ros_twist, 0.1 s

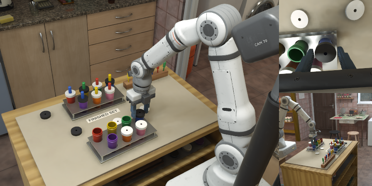R 474 102 995, 0 0 -100, 4 -100 0, 52. Base. Camera -305 631 1815, 66 -44 -61, -53 -85 5

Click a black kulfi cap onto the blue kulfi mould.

twist: {linear: {x: 0.000, y: 0.000, z: 0.075}, angular: {x: 0.00, y: 0.00, z: 0.00}}
gripper: {position: 0.060}
cmd_vel: {linear: {x: 0.000, y: 0.000}, angular: {z: 0.00}}
